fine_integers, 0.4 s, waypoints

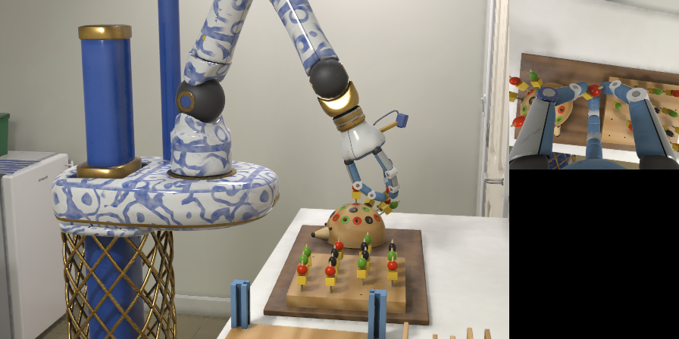R 488 -164 150, 46 5 -89, -30 -93 -21, 17, tips 0 -20 146, 16 9 146, -10 5 146. Base. Camera 558 -1656 503, -22 96 -20, 98 22 -1
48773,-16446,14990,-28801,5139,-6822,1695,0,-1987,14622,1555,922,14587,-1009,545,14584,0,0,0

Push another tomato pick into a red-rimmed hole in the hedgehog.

52120,-12209,14125,-27344,-759,-5662,204,0,-1309,14365,1279,676,14461,-637,59,14307,-8,-16,0
